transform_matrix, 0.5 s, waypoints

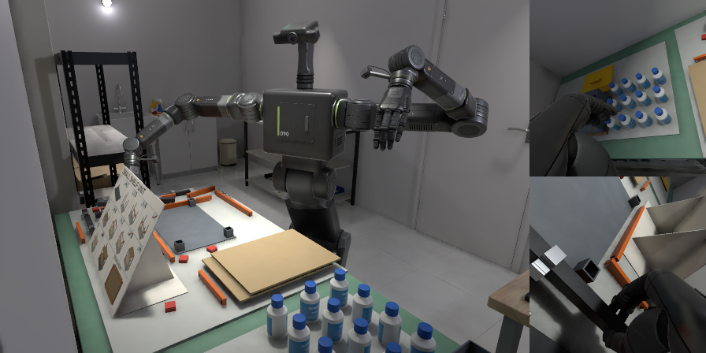R 360 -585 76, 30 -16 -94, 44 90 -1, 15, tips 16 33 124, 24 64 127, 6 62 125, -10 40 61, -21 36 55. L 297 369 407, 0 0 -100, -100 0 0, 96, tips 15 12 123, 21 -106 124, 4 -106 125, -13 -107 122, -28 -104 102. Base. Camera 1245 567 598, -82 -49 -30, -51 86 0
right matrix: -0.846 0.437 0.304 0.360 0.408 0.899 -0.157 -0.585 -0.342 -0.009 -0.940 0.076; gripper: 0.015; thumb: 0.016 0.033 0.124; index: 0.024 0.064 0.127; middle: 0.006 0.062 0.125; ring: -0.010 0.040 0.061; little: -0.021 0.036 0.055
left matrix: -0.005 -1.000 0.003 0.297 -1.000 0.005 0.005 0.369 -0.005 -0.002 -1.000 0.407; gripper: 0.096; thumb: 0.015 0.012 0.123; index: 0.021 -0.106 0.124; middle: 0.004 -0.106 0.125; ring: -0.013 -0.107 0.122; little: -0.028 -0.104 0.102
base: 0.000 0.000 0.000

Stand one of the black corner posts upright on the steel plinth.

right matrix: -0.737 0.570 0.362 0.347 0.672 0.677 0.302 -0.492 -0.073 0.466 -0.882 0.113; gripper: 0.000; thumb: 0.017 0.052 0.117; index: 0.023 0.058 0.125; middle: 0.005 0.052 0.120; ring: -0.010 0.040 0.060; little: -0.020 0.037 0.055
left matrix: -0.004 -1.000 0.002 0.297 -1.000 0.004 0.004 0.369 -0.004 -0.002 -1.000 0.407
